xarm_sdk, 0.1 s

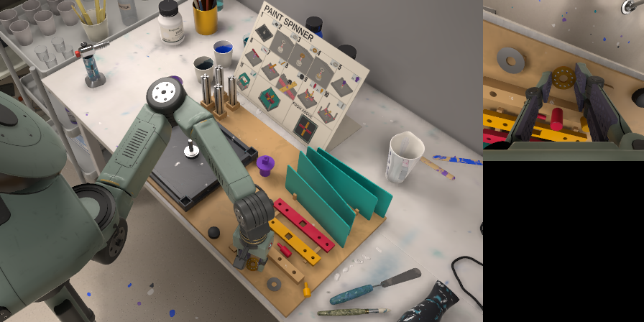R 512 -209 37, 0 0 -100, -42 91 0, 33. Camera 146 -634 1195, 37 48 -80, 78 -62 -1
arm.set_servo_cartesian([512.3, -209.0, 37.4, -179.9, 0.2, -155.2])
arm.set_gripper_position(230)

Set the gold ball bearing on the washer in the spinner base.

arm.set_servo_cartesian([512.9, -208.2, 46.4, -179.9, 0.1, -155.2])
arm.set_gripper_position(175)
